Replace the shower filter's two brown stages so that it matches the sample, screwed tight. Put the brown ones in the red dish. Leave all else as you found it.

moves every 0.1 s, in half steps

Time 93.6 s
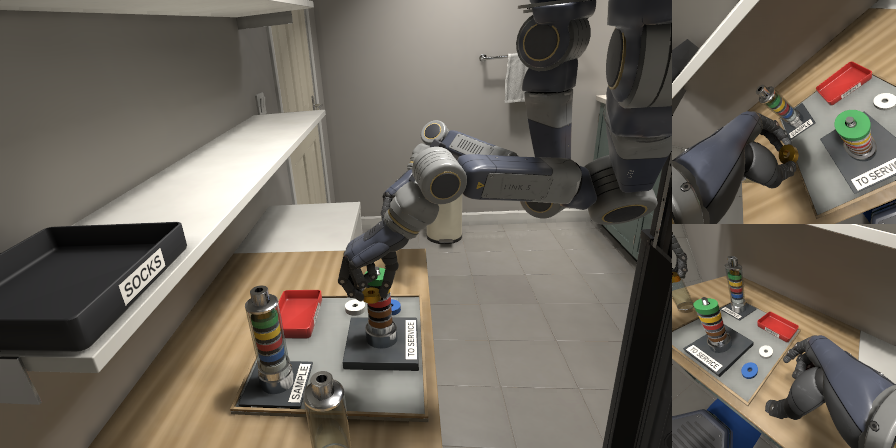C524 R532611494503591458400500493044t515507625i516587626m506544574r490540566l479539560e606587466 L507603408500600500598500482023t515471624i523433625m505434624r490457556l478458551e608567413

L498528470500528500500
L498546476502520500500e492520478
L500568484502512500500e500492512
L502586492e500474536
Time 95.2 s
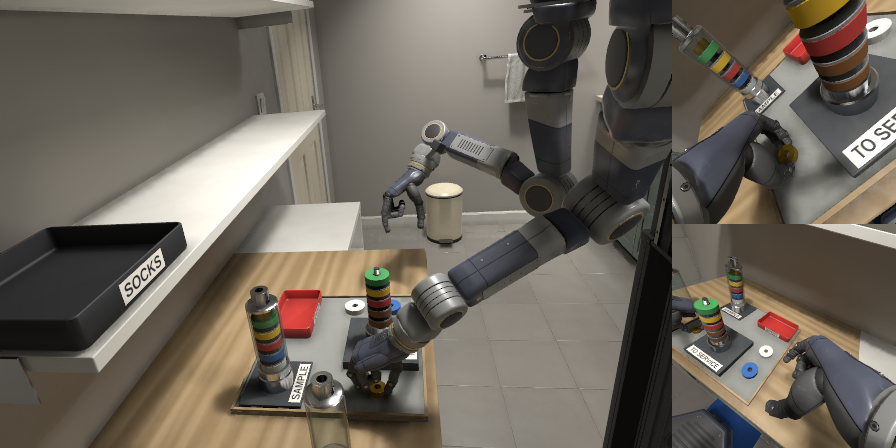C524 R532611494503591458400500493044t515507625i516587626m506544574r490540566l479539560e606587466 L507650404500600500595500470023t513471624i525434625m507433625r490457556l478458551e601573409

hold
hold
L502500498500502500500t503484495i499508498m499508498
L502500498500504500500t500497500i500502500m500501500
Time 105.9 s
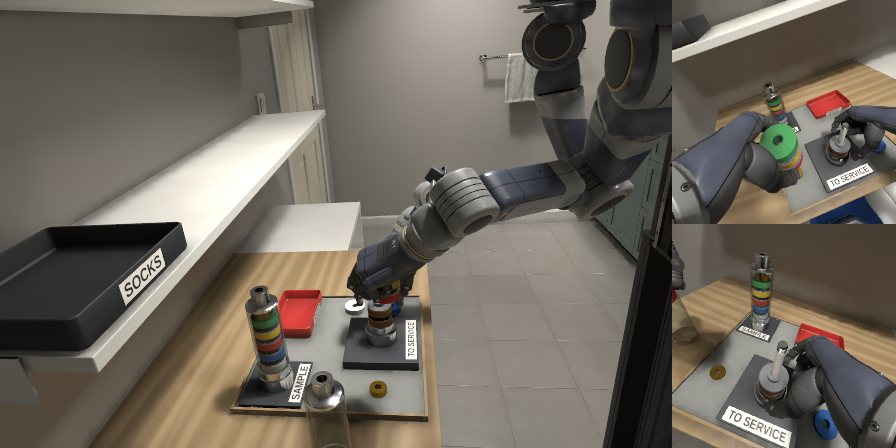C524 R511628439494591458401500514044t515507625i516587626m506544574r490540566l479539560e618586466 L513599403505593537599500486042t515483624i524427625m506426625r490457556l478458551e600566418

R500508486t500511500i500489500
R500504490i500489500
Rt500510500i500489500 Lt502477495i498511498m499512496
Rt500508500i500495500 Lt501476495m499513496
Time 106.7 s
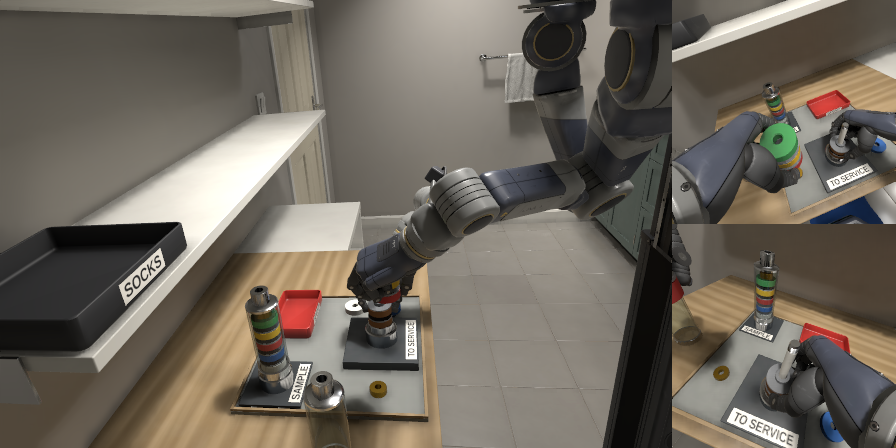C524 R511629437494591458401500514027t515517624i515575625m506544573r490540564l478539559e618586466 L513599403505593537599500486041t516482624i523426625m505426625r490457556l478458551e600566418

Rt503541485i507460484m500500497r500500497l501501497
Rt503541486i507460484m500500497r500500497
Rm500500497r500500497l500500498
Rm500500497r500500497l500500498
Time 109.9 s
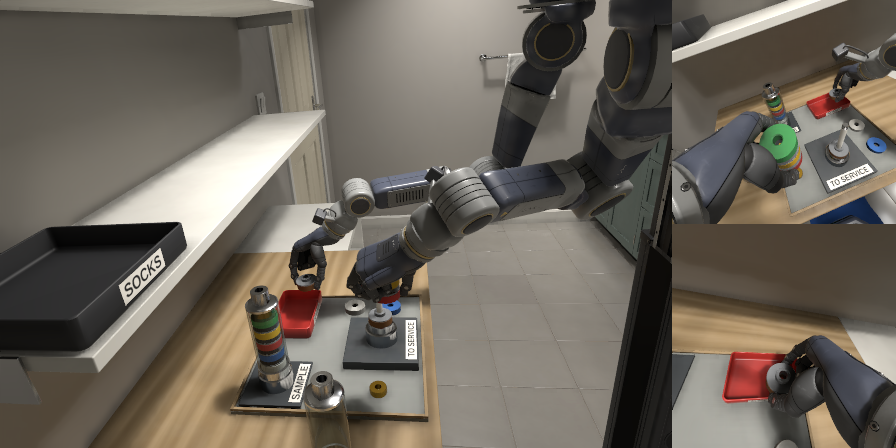C524 R471630471484595473416501554027t516517624i517574626m506545563r490543556l478542550e579583481 L513598403505593537599500486041t515483624i524427625m507426625r490457556l478458551e600566418

R466534526504514500500
R484520514502508500500t503535489
R496506504t502533490i506468489
Rt501531492i505470491
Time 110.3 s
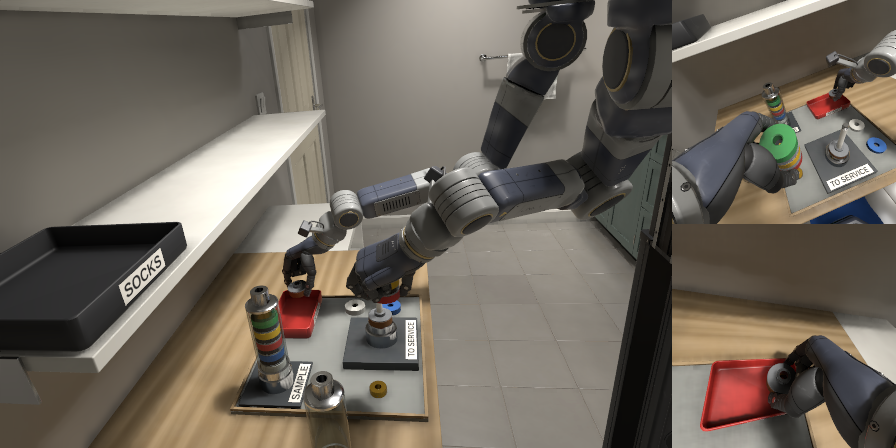C524 R465638476482596476421501561027t516517624i514573625m506545563r490543556l478542550e573581481 L513598403505593537599500486041t515483624i524427625m507426625r490457556l478458551e600566418

Rt501529492i505471491
hold
R502498498502500500500t502528493i504472492 Lt503477495m499513496
hold
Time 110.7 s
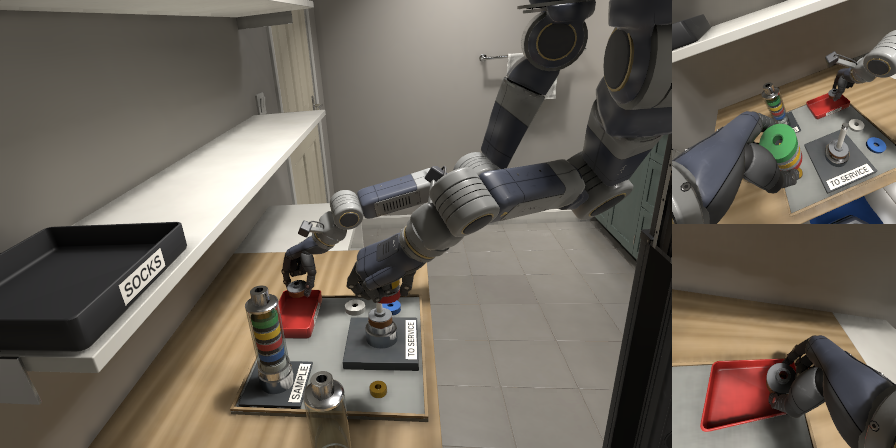C524 R465637476482596477421500561027t515517624i516574626m506545563r490543556l478542550e573581481 L513598403505593537599500486041t515483624i523427625m507426625r490457556l478458551e600566418

Rt502529492i503471491
Rt502530492i502470491
R502502500
R502512500t503532491i503468489
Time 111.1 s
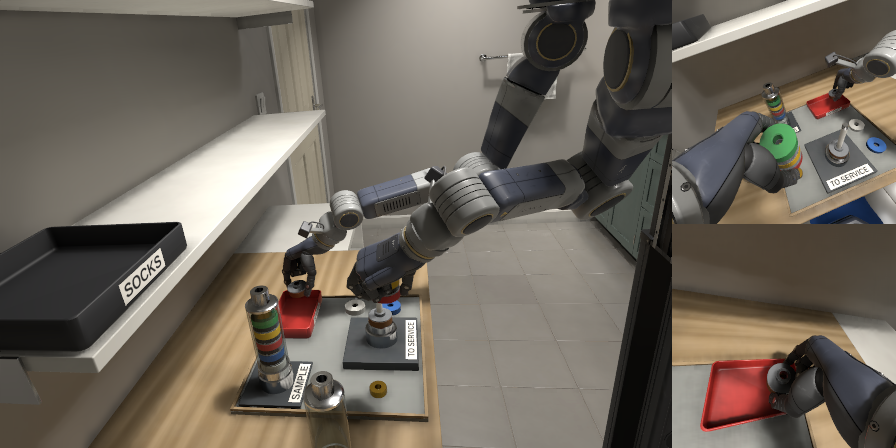C524 R465638476482596477421500561027t515518624i514574625m506545563r490543556l478542550e573581481 L513598403505593537599500486041t516483624i523427625m506426625r490457556l478458551e600566418

R500526500t502531492i505469490
R500542502t502529493i505471491
R500544500t502528493
R502534498t502527493i505472492
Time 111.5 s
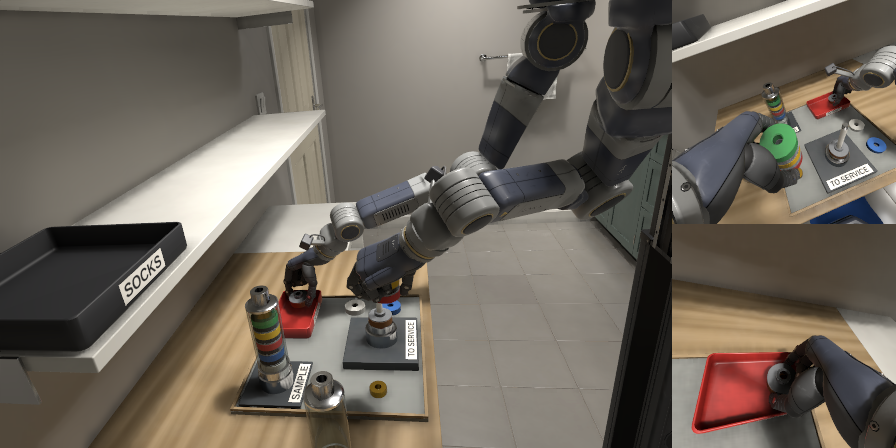C524 R464646476482596477421500561027t515517624i514574625m506545563r490543556l478542550e571580480 L513598403505593537599500486041t516483624i523427625m506426625r490457556l478458551e600566418

R502522500500502502500i504473492
R502512500t502529492i504471491 Lt501476495
R502504500t502531492i504469490
Rt502532491
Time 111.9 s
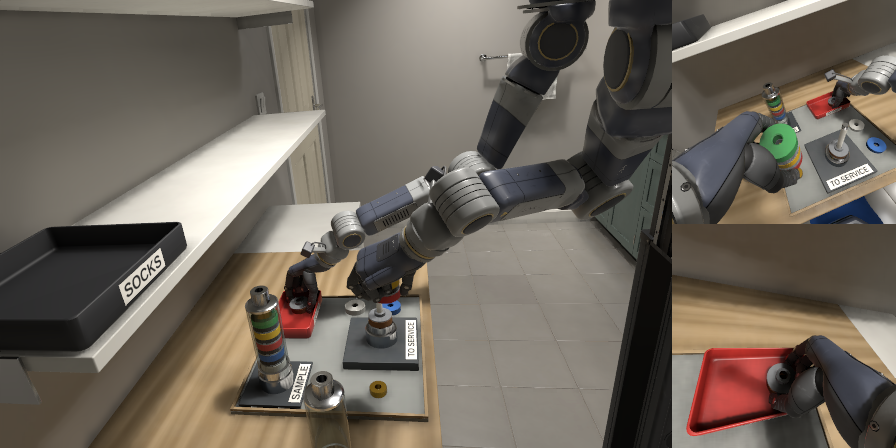C524 R464649476481596477421499562027t515517624i515574625m506545563r490543556l478542550e570580480 L513598403505593537599500486041t516483624i523427625m506426625r490457556l478458551e600566418

hold
hold
R502502498t501517497i502483496
R502502498500502500500t500499500i500499500
Rt500498500i500501500
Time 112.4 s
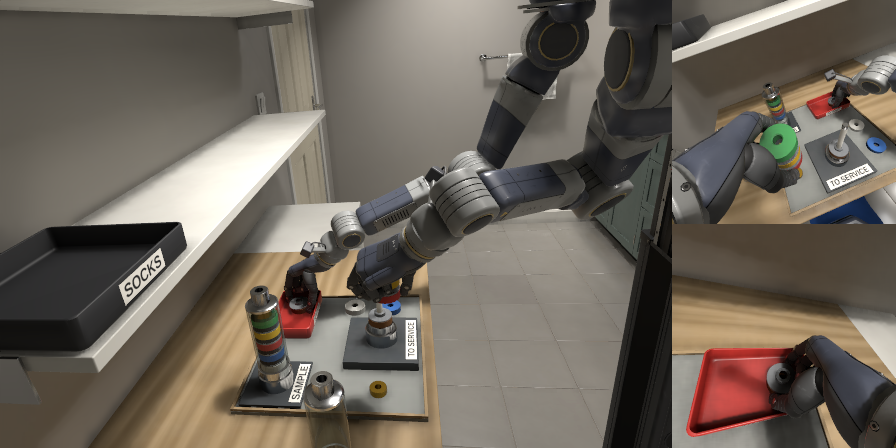C524 R464649476481596477422500562028t515517624i516575626m506545563r490543556l478542550e570579480 L513598403505593537599500486041t515483624i523427625m506426625r490457556l478458551e600566418

R502502498500502500500t500497500i500502500
Rt500497500i500503500
R504500498500504500500t500493500i500507500m500499503r500499502l500499501
R504492498i499508500m500499507r500497503l501498505
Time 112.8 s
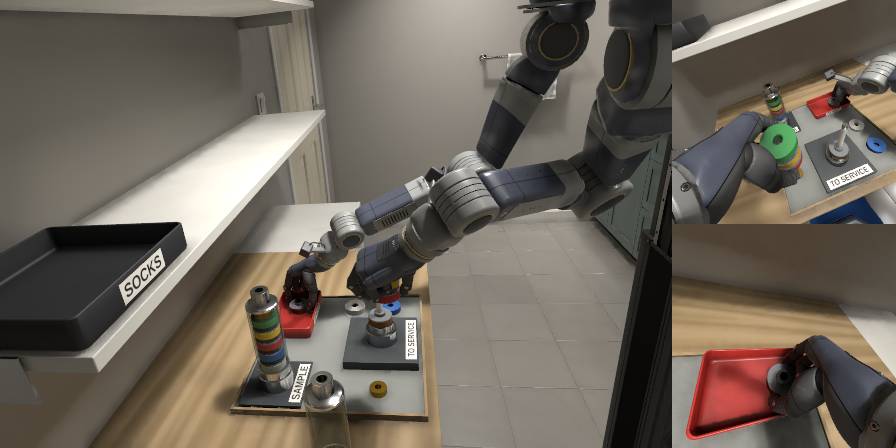C524 R464649476481596477423500564033t515513624i515579626m506545564r490543556l478542551e570579480 L513598403505593537599500486041t515483624i523427625m506426625r490457556l478458551e600566418

R504478498t500494500i499507499m500498507r500498506l500498504
R506454498t500497500i500502500m500500506r500499504l501498506
R510436494500498500500t500496500i500503500m500500505
R528438484498492500500t500498500r500500502l501499504
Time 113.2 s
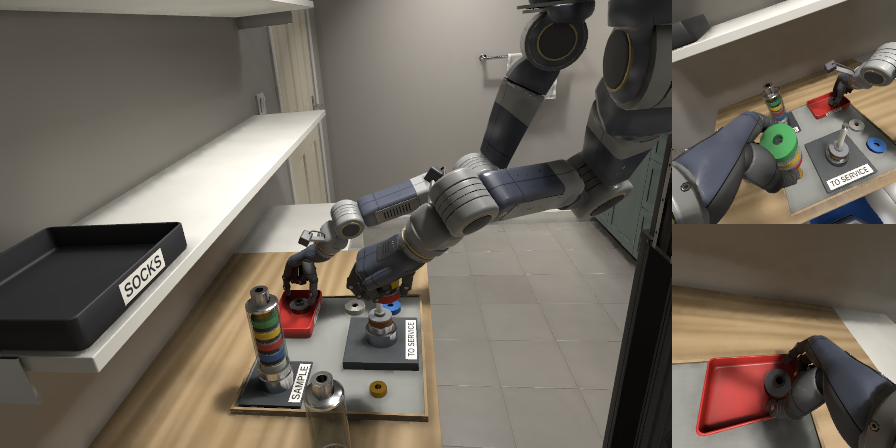C524 R465641476481596477423500564042t515507624i515585625m506543572r490541561l479539557e573581480 L513598403505593537599500486041t515483624i523427625m506426625r490457556l478458551e600566418

R548452472496484502500r500500502
R568468460496476502500r500500502
R580478454494474502500r500500502
R584480452494472504500r500500502
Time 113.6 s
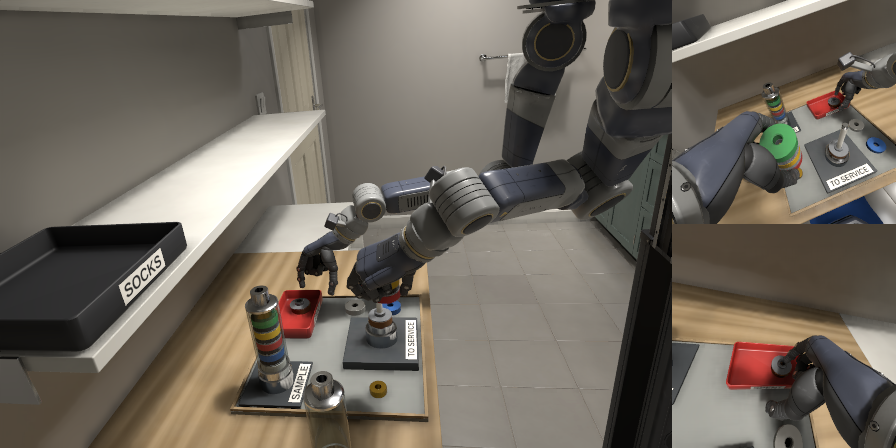C524 R479633468484594471414501551044t515506624i515587625m506543574r490540564l479539559e589586478 L513598403505593537599500486041t515483624i523427625m506426625r490457556l478458551e600566418

R584480452494472504500r500500502
R584482452492472502500
R584482452492470502500 Lt500477495
R582482452494470502500
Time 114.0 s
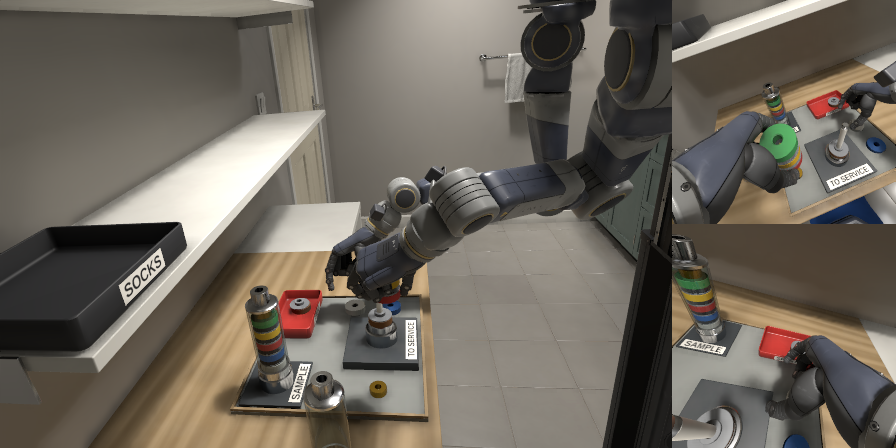C524 R498628457489592463405501531044t515506624i515587625m506543574r490540566l479539559e607587470 L513598403505593537599500486041t515483624i523427625m506426625r490457556l478458551e600566418

R580482454494472502500
R564486462494478502500
R544490474496486502500
R524494486498492500500
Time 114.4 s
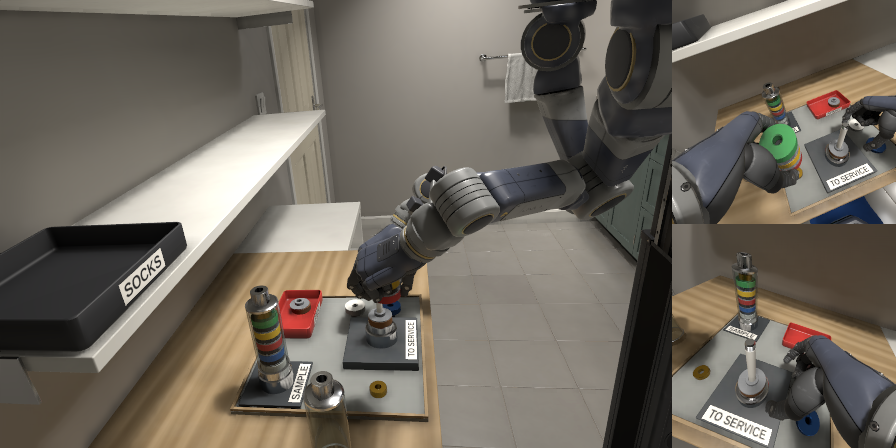C524 R512625449493591458401499515044t515506624i515587625m506543574r490540566l479539559e619586464 L513598403505593537599500486041t514483624i523427625m506426625r490457556l478458551e600566418

hold
hold
hold
R502504496
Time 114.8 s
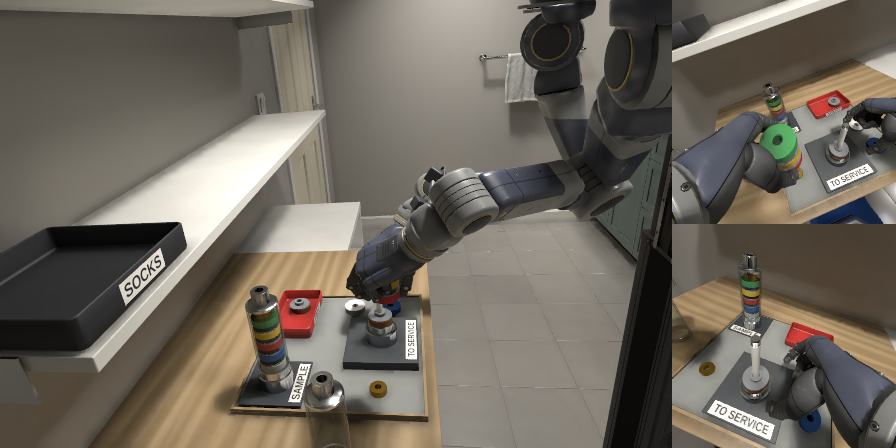C524 R513625448494591458401500514044t515506624i515587625m506543574r490540566l479539559e620585463 L513599403505593537599500486041t514483624i523427625m506426625r490457556l478458551e599566418

R500510490
R500518480e498500496
R498524472 Lt503477495
R496530468
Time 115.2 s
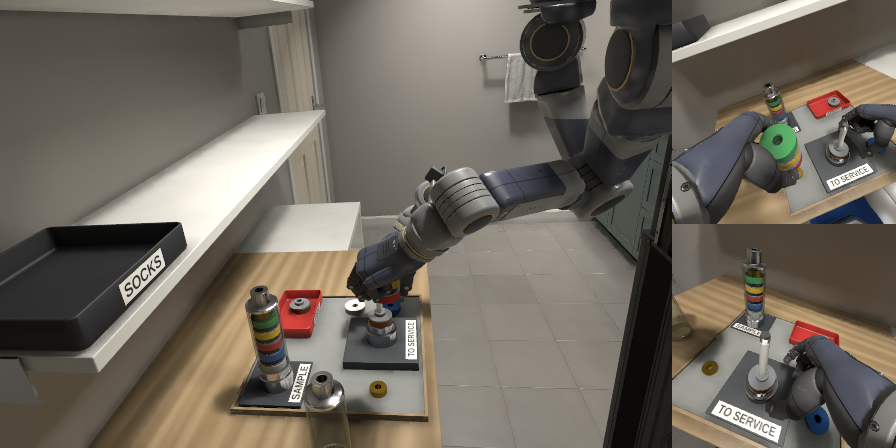C524 R513629445494591458401500514044t515506624i515587625m506543574r490540566l479539559e619585463 L513598403505593537599500486041t514483624i523427625m506426625r490457556l478458551e600566418

R496530468
R498524472
R498516478t500504500i500496500
R500508484t500512500i500489500
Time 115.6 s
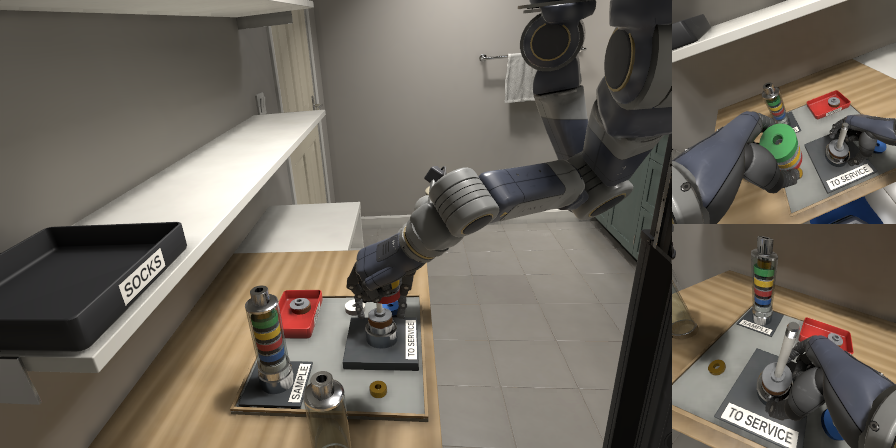C524 R511635438494591458401500514043t515507624i515586626m506543574r490540566l479539559e618586465 L513598403505593537599500486041t515483624i523427625m506426625r490457556l478458551e600566418

R502504492t500512500i500489500
R502500496t500511500i500488500
Rt500508500i500494500
Rt501511498i502486497m500500499r500500499l500501499
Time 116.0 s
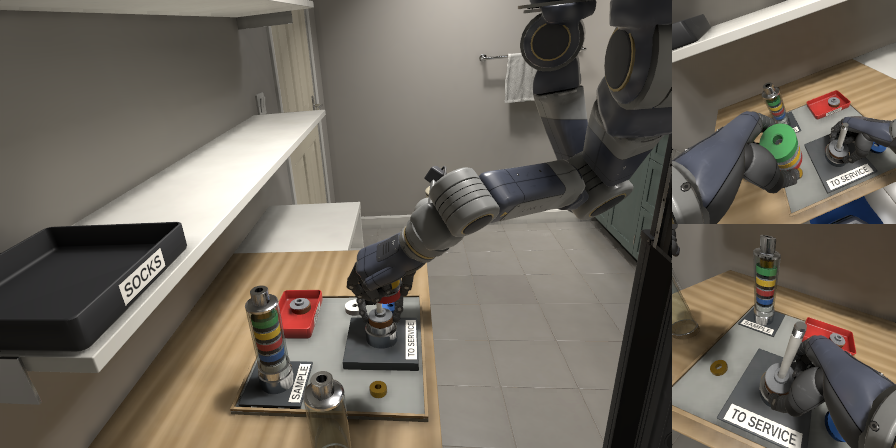C524 R511635437494591458401500514028t515517625i514577626m506543574r490540566l479539559e618586465 L513598403505593537599500486041t515483624i523427625m506426625r490457556l478458551e600566418

Rt503526494i504472492m500500497r500500497l500501498
Rt504538487i506460485l501500497
R502500498m500500497r500500497l501501497
Rt504541486i506459484m500500497r500500497
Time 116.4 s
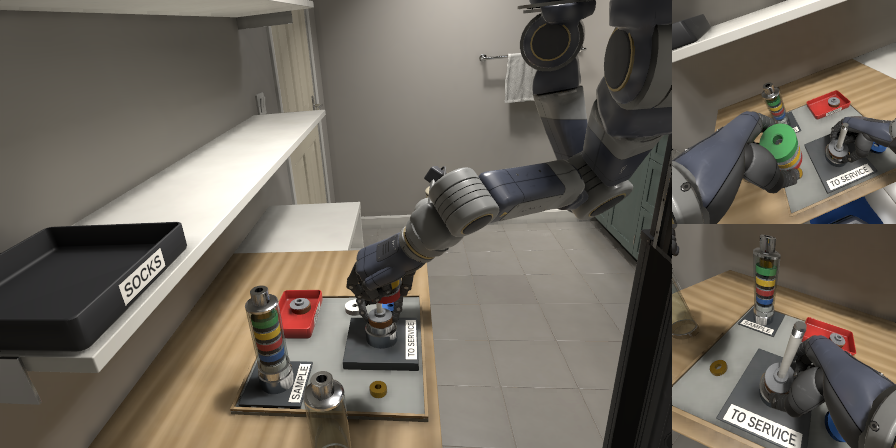C524 R511635438494591458401500514026t515518624i514575625m506543570r490540562l479540556e618586465 L513598403505593537599500486041t515483624i523427625m506426625r490457556l478458551e600566418

Rt504540486m500500497l500500498
Rt504537488i507462486m500500497r500500497l500500498
Rt504535489i506463487m500500497l500500498
Rt502528492i505470491m500500497r500501497l500501498
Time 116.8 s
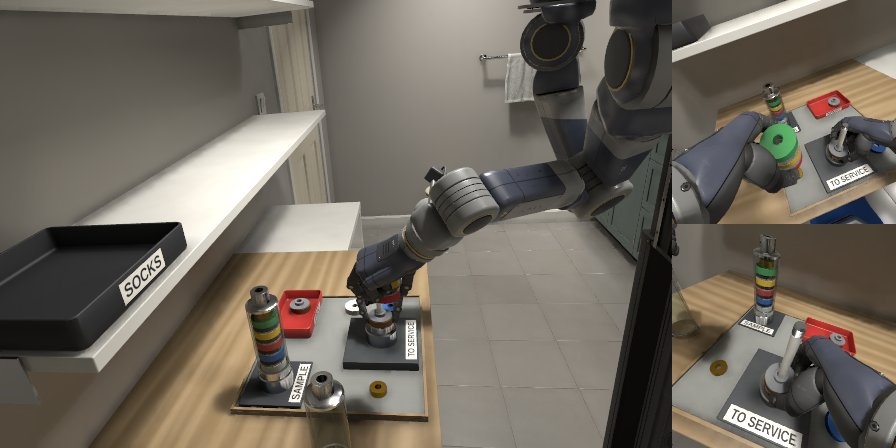C524 R511635438494591458401500514026t515518624i514575625m506544566r490540559l479540553e618586465 L513598403505593537599500486041t515483624i523427625m506426625r490457556l478458551e600566418

Rt501520496i504478495m500500497r500501497l500501498
R502494498t500513498i503484498m500500497l500501498
R502484498i503485498r499501498l500501498
R502466498m500501498 Lt501476494
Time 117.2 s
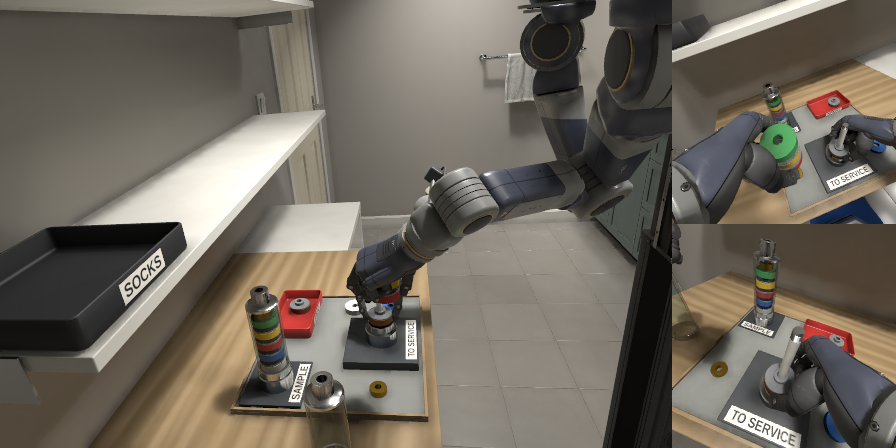C524 R511634438494591458401500514027t514517624i515575626m506544563r490541556l478541551e618586465 L513599403505593537599500486041t515483624i523427625m506426625r490457556l478458551e600566418

R502442498t502516497i502483496r499502499
R504426498t503518497i502481496
R502420498t504522496i503478495m500501500r500501500
R502420498t504526494i504474493
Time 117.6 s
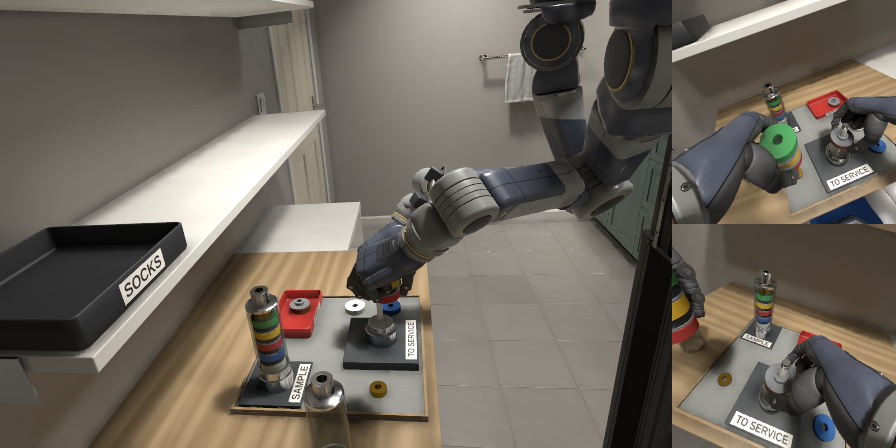C524 R511617438494591458401500514028t514517624i515575626m506545562r490543556l478542551e617586466 L513598403505593537599500486041t515482624i523427625m506426625r490457556l478458551e600566418

R502418498t504530492i505470491
R502422498t504534490i505466488
R502428496t505537488i505462486
R502440496t506540486i503459483 Lt501477495
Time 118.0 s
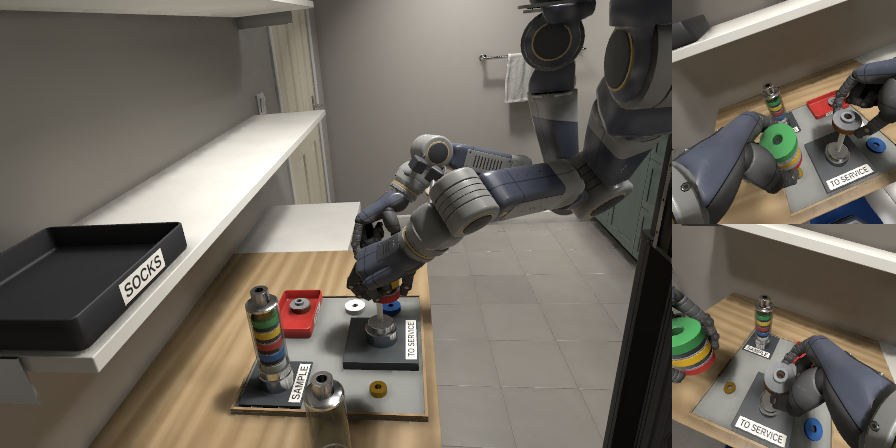C524 R511601437494591458401500514027t514518624i514574625m506545562r490543556l478542551e611587469 L513598403505593537599500486041t515482624i523427625m506426625r490457556l478458551e600566418

R502458498
R498472502t505538487i507462486
R492480508t502531491i505468490
R478492520500502500500t501523495i504476494m500501498r500501498l500501499
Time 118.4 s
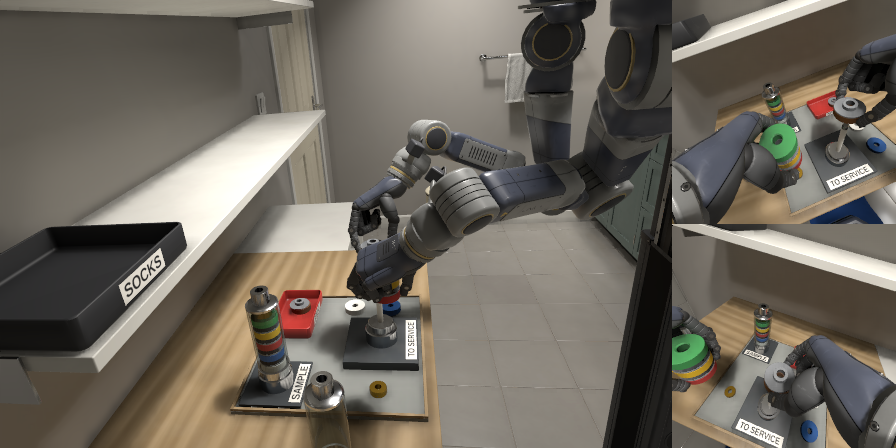C524 R510595439494591458401500514027t516518624i514574625m506545562r490543556l478542551e606588471 L513598403505593537599500486041t515482624i523427625m506426625r490457556l478458551e600566418

R456510536502504500500t499514497i503484497
R442532540502510500500t499512498i503486498m500500499r500501499
R436550534504516498500t499514498m500499501l500500501
R436560530506522498500t501520496i502481496m500499502r500500501
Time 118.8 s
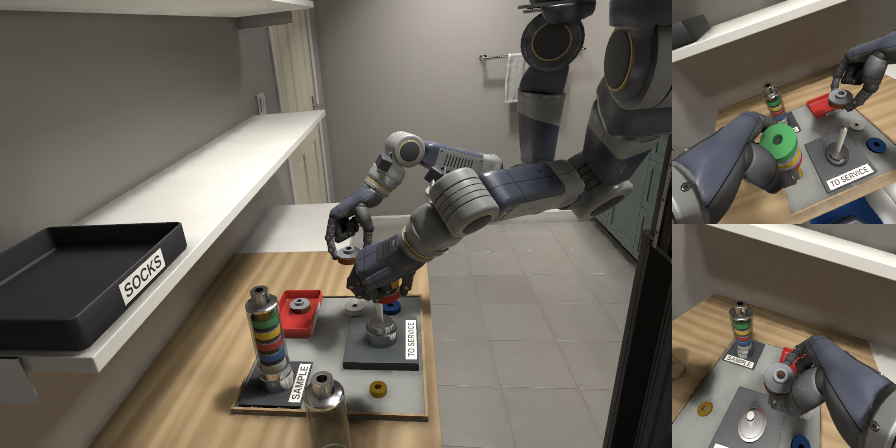C524 R496604447492592461403501523028t515516624i515575626m506545561r490544555l478543550e598587475 L513599403505593537599500486041t515482624i523427625m506426625r490457556l478458551e600566418

R438562528506524498500t502529493i503472492r500499501l501499501
R438564526506524498500t503534490i504467489
R438564526508524500500t504538488i506463487
R438564526508526500500t504541486i507461485e450488518
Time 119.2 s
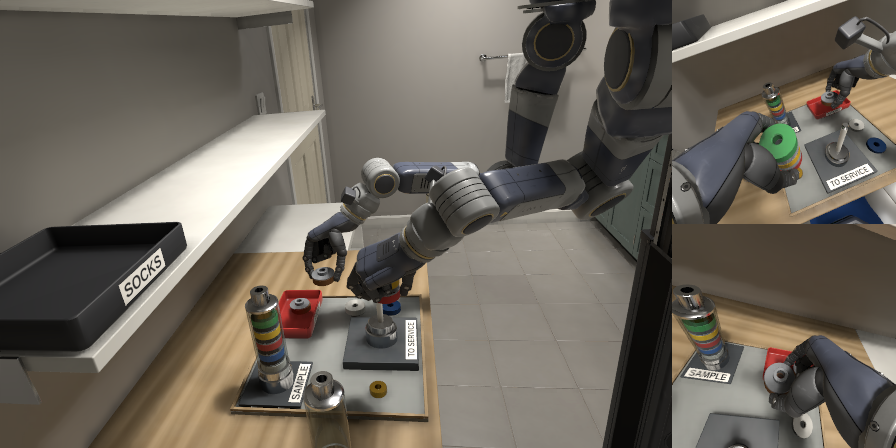C524 R482618453487594467408501540027t515518624i514574625m506545562r490543556l478542551e589586478 L513598403505593537599500486041t515482624i523427625m506426625r490457556l478458551e600566418

R436564526506526498500t504539487i507462485
R436564526506524498500t503536489i506464487
R438564524506524500500t503533490i506467489
R446554522506522500500t503530492i503469490
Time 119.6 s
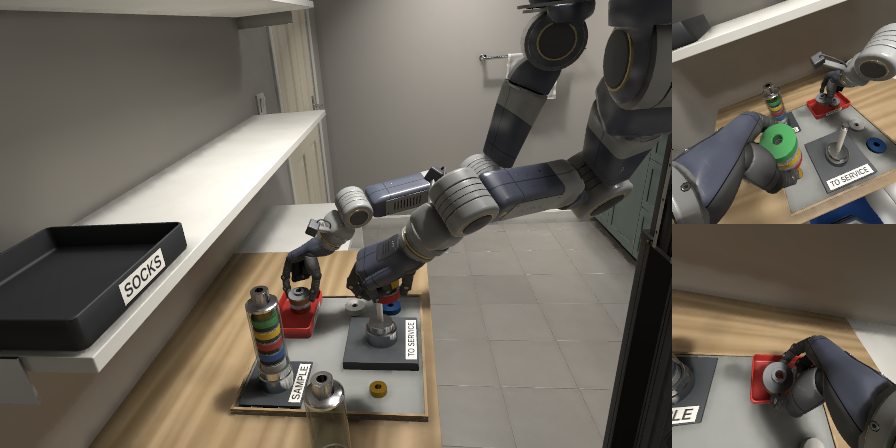C524 R467633459483595474417501556026t512518624i522574626m506545563r490543556l478542551e576582480 L513599403505593537599500486041t515482624i523427625m506426625r490457556l478458551e600566418

R458540516506516500500t506531491i498468489
R474524510504510500500t508534489i499466487
R492510504t507533490i501467488
R502500500500502502500t506529492i499470490
